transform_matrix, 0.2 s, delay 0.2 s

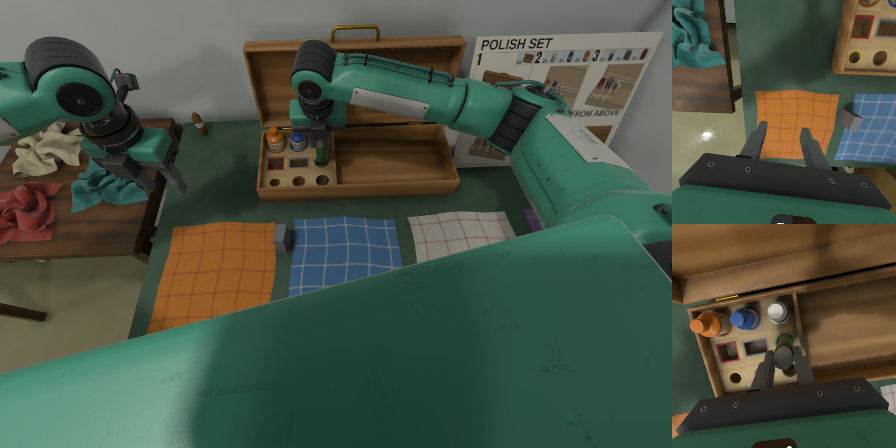R 603 -109 893, 17 -4 -98, -22 -98 1, 26. L 492 204 980, 0 1 -100, -34 -94 -1, 48. Base. Head -15 62. Camera 118 -16 1409, 45 -12 -89, -26 -97 0
right matrix: 0.961 -0.215 0.173 0.603 -0.211 -0.977 -0.044 -0.109 0.178 0.006 -0.984 0.893; gripper: 0.026
left matrix: 0.940 -0.341 0.000 0.492 -0.341 -0.940 0.007 0.204 -0.002 -0.007 -1.000 0.980; gripper: 0.048
base: 0.000 0.000 0.000
head: -0.263 1.083

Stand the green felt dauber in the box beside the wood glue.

right matrix: 0.961 -0.215 0.173 0.603 -0.211 -0.977 -0.043 -0.108 0.178 0.005 -0.984 0.883; gripper: 0.016
left matrix: 0.940 -0.341 0.001 0.492 -0.341 -0.940 0.008 0.204 -0.002 -0.008 -1.000 0.981
